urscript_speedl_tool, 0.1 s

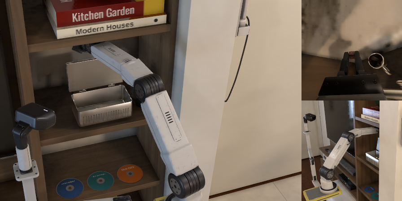R -267 1023 1705, -53 36 76, 76 61 24, 15. Camera 1278, 2 61 79, 100 -4 0

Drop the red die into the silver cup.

speedl(in_tool([-0.032, 0.040, 0.061, -0.24, -0.31, -0.52]), a=5)
rq_move(255)
